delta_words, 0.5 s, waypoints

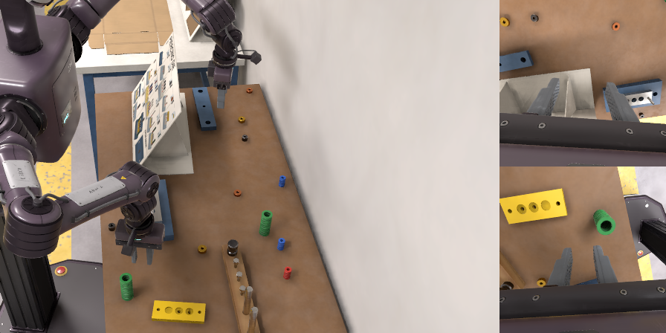R -166 1250 912, 0 100 0, -100 0 8, 28. L 13 1099 1394, 0 100 0, -8 0 -100, 62. Base. Camera 1401, 6 70 71, 100 -8 0

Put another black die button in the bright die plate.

R right 0 L right 41 down 114 away 68 cw 33 close 26 B500500500
